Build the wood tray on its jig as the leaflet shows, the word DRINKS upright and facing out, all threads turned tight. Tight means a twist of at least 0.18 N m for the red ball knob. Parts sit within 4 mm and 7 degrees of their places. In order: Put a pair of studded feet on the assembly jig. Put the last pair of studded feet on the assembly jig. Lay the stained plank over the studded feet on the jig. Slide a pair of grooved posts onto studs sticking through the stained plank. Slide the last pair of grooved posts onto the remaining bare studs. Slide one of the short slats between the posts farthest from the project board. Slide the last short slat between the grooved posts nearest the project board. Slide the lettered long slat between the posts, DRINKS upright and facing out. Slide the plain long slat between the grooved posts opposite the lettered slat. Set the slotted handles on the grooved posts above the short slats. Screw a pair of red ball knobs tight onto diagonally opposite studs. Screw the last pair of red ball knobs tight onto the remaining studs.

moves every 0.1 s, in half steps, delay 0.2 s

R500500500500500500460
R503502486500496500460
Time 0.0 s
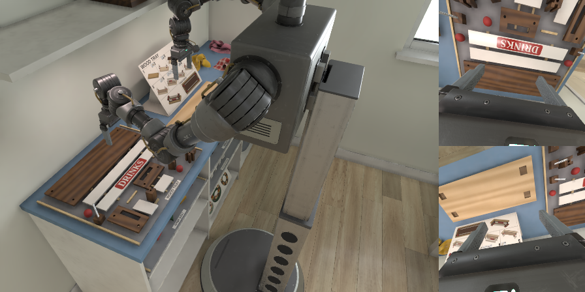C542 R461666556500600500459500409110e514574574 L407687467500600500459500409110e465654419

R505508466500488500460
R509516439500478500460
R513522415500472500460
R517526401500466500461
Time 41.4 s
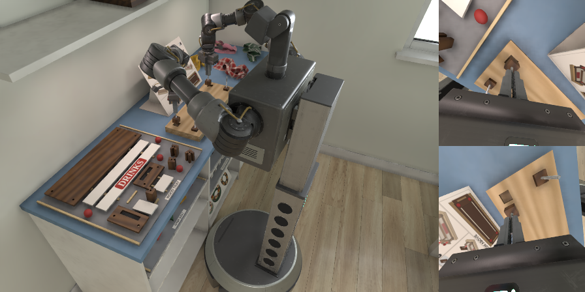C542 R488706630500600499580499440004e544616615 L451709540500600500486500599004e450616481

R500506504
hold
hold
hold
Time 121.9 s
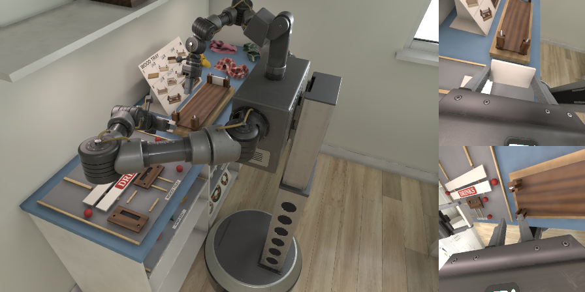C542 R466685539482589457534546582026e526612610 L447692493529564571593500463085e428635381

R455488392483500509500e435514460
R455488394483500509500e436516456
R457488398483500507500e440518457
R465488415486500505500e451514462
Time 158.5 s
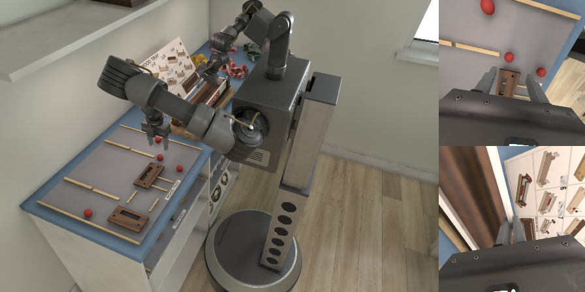C542 R474700587447582522424443531007e542617618 L441712479500600500593500463062e434603430

R500514500
R502510498
R502506498
R500504496
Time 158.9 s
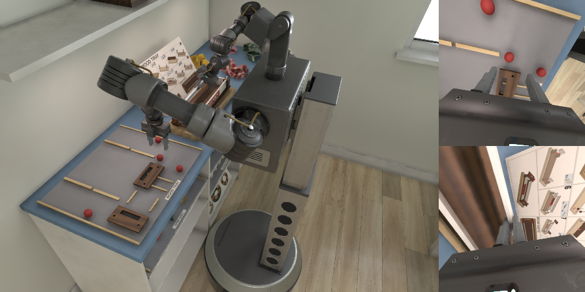C542 R474704587447582523424442530007e540619618 L441712479500600500593500463062e434603430

R499502494
R498504496
R500504498498500500500
R502506500
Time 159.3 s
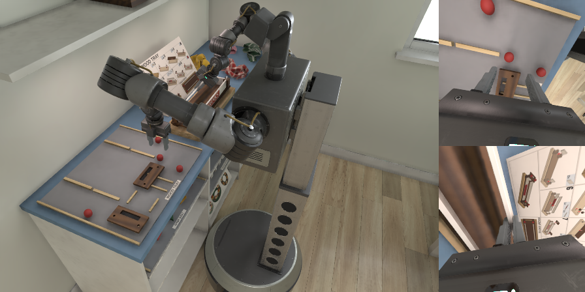C542 R474705586447582523424442530007e539620618 L441712479500600500593500463062e434603430

R502504502498500500500
R500502502495500488500
R498500502490500475500
R496500504487500469500
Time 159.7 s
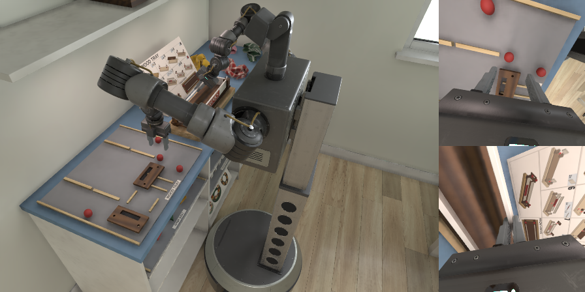C542 R474706586447582521424443531007e540621619 L441712479500600500593500463062e434603430

R496500504487500469500
R496502504489500469500e469476483
R494504503489500469500
R494506503489500469500
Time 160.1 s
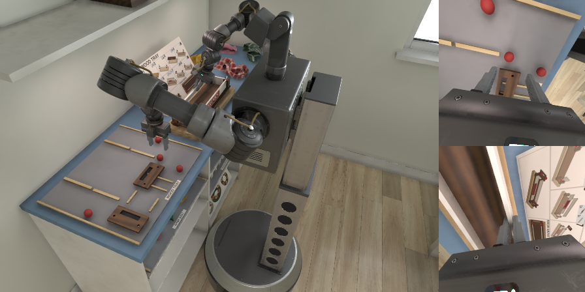C542 R473705587466593513414464535007e537617617 L441712478500600500593500463062e434603430

R494510503489500469500
R494508503489500467500
R494504503489500469500
R494504499494500481500
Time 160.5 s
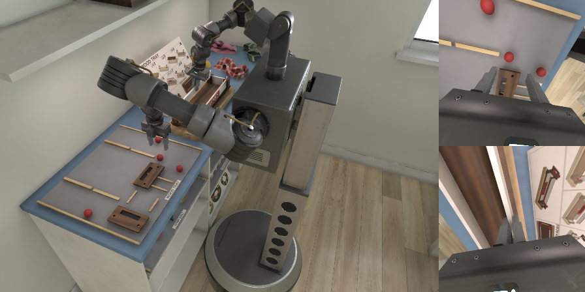C542 R472707588488599504408487537007e530614613 L441712479500600500593500463062e434603430

R498508500
hold
hold
hold
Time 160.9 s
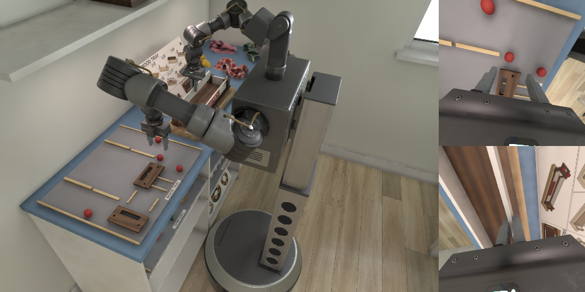C542 R471708588500600500407500537007e523614609 L440712479500600500593500463062e434603430

hold
hold
R500500498
R500502498
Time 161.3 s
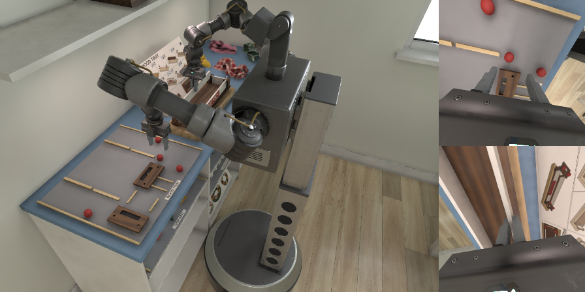C542 R471708588500600501407500538007e523614609 L441712479500600500593500463062e434603430

R500514500
R500526500
R500532500
R500530500
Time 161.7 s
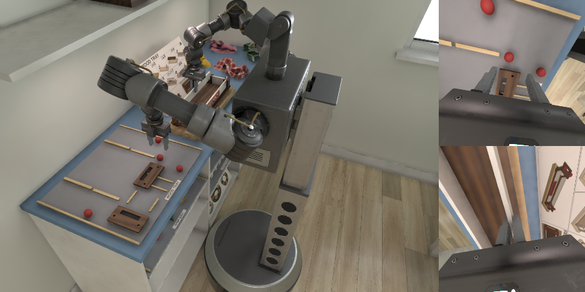C542 R471709588500600501407499537007e522615609 L441712479500600500593500463062e434603430

R502524500
R500516500
R500508500
R500502500500502500513
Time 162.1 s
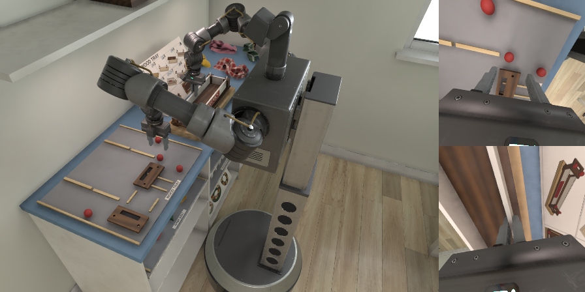C542 R471716588500600501407500537007e521619610 L441712479500600500593500463062e433603430

hold
hold
hold
hold
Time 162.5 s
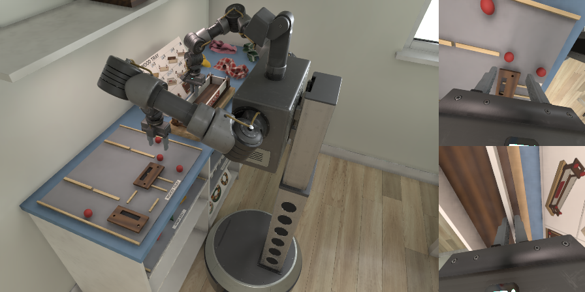C542 R471716588499600500407499538012e521620610 L441712479500600500593500463062e434603430

hold
hold
R500478498 L491500491500492500500
R499456492e503466492 L482502480500484500500
R487444465500502500500 L473500469500476500500e487514463
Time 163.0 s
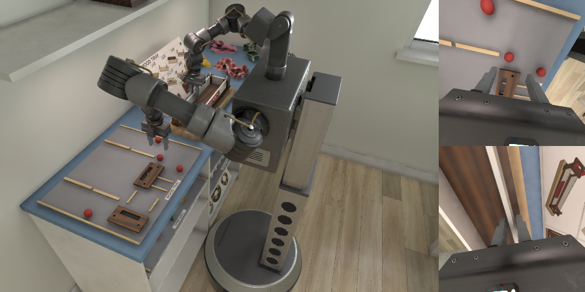C542 R471716588500600500408500538020e521620610 L441712478500600500593500464062e434603430

R476446434500506500500 L467500461500472500500e482522450
R466460411500510500500 L461500458500468500500e484520448
R460476402500510498500 L461502462500470500500
R461486398500510498500 L469500469500474500500
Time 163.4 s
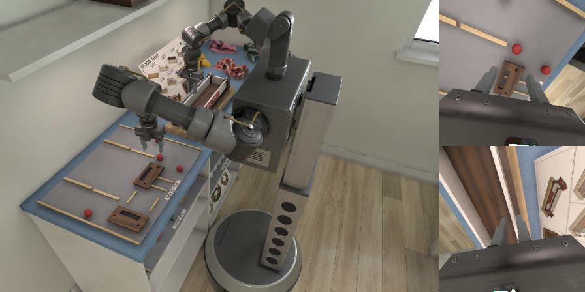C542 R469706581499600500408499540020e519613606 L436712473500600500598500478062e431606423

R461486398500510500500 L478500478500480500500
R463484396500510502500 L489498487
R463484398498510500500
R463484398498512500500
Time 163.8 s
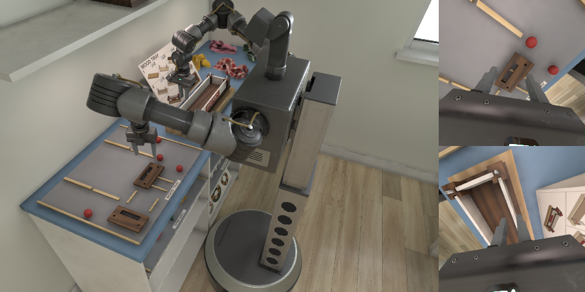C542 R460702560500600501412500547020e505610595 L429712467500600500600500497062e430608415

R461488400500512500500e447490423
R461500400500512502500
R464518407500512500500
R474552429500512500500
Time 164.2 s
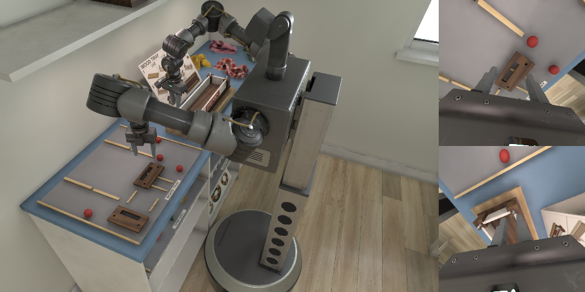C542 R451699537500600501416500555020e493609579 L429712466500600500600500498062e430608414

R484578456498512500500
R494580481498510502500
R498560496500508502500
R502532500
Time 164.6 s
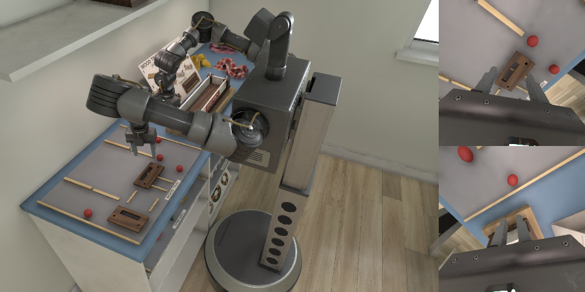C542 R447711523501600500422500562020e484616567 L429712466500600500600500498062e430607415

R502510500
hold
hold
hold
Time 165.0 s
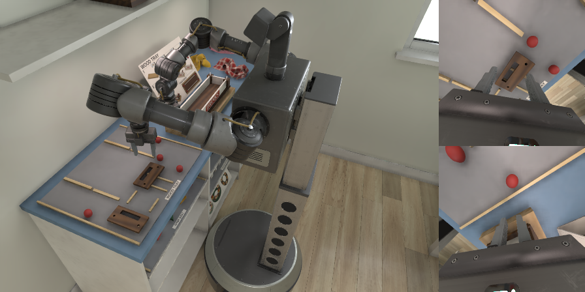C542 R447717523500600500423499564020e482622566 L429712466500600500600500498062e430607415

hold
B500500501
B500500510
B500500526
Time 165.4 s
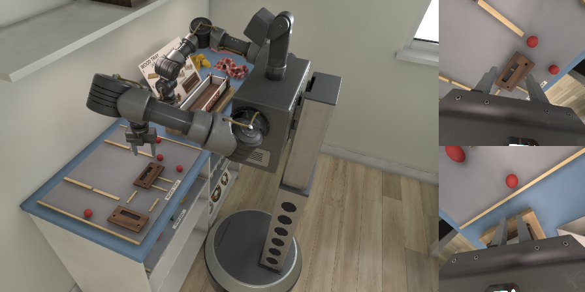C542 R447717523500600500423499564020e482622566 L429712466500600500600500498062e430608414

R498500496 L500500496500498500500 B500500543
B500500556
B500500564
R500498496500498500500 L500500496 B500500564
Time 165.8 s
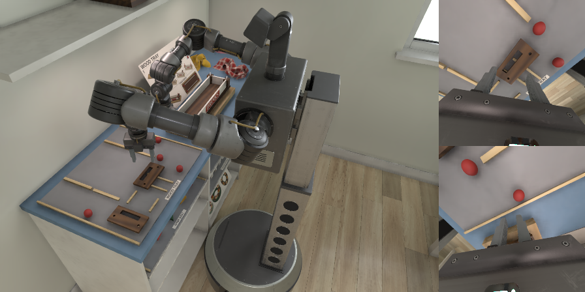C542 R441717513499600500418499557020e475622561 L429712454500600500600500508062e433607406

B500500558
R502500502500500500500 B500500546
L500500504 B500500531
R500500504 L500500504 B500500513
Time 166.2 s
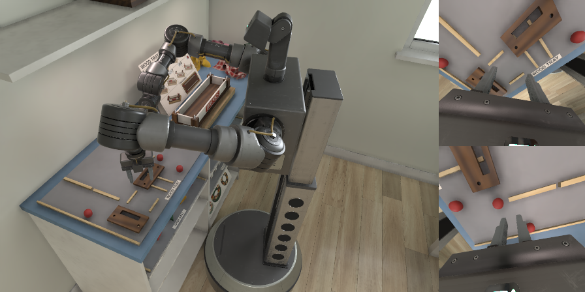C542 R434717490499600500408499540020e458622543 L433712429500600500597500526062e446608383

R499500506 L499500506
hold
hold
hold
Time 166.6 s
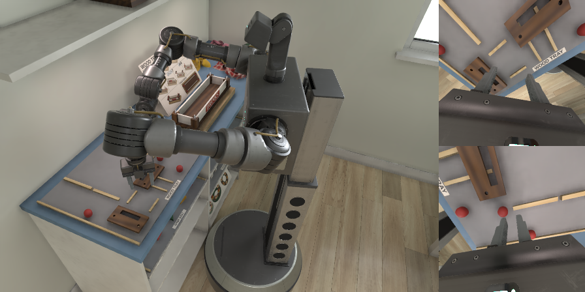C542 R433717485500600500407499536020e454622537 L434712425500600500596500530062e451608377

hold
hold
hold
hold
